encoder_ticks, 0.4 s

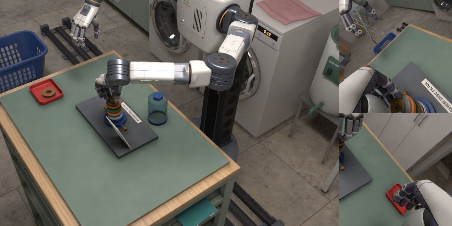R joints 101 46 -82 111 -104 76 -132, 548 -123 1115, 0 0 -100, 94 34 0, 66, tips 15 6 124, 21 87 125, 4 88 126, -12 88 122, -28 90 109. L joints 98 36 -93 68 130 -79 -69, 605 157 1055, 0 -1 -100, 15 99 -1, 19, tips 15 -30 124, 21 -64 126, 4 -65 125, -13 -58 121, -28 -60 109. Torso joints 689. Base. Camera 1100 1122 2024, -44 -57 -70, -81 59 3
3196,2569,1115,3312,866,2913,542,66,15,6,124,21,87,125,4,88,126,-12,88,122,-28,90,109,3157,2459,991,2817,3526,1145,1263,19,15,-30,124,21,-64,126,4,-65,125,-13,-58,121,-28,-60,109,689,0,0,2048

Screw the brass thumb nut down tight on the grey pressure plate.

3194,2570,1113,3313,863,2910,543,66,15,6,124,21,88,125,4,88,125,-12,87,122,-27,89,109,3143,2394,1008,2715,3537,1017,1098,4,14,-53,116,20,-47,120,4,-58,123,-13,-58,121,-28,-60,109,691,0,0,2048
